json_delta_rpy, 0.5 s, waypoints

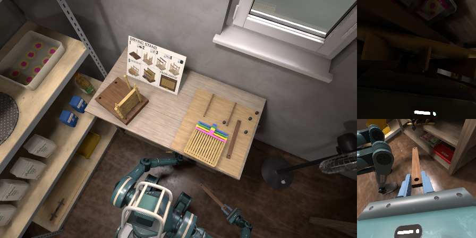R 277 -441 150, 25 80 -54, 93 -35 -10, 26. L 586 116 22, 73 42 -53, -50 87 0, 36. Base. Camera 179 -98 1850, 31 16 -93, 47 -88 0

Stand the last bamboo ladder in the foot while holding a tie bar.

{"right": {"position": {"x": 0.0, "y": 0.1, "z": 0.2}, "rotation": {"roll": 0.1, "pitch": 0.0, "yaw": 0.0}, "grip": 0.00}, "left": {"position": {"x": -0.2, "y": 0.0, "z": 0.1}, "rotation": {"roll": 0.0, "pitch": 0.0, "yaw": 0.1}, "grip": 0.00}}
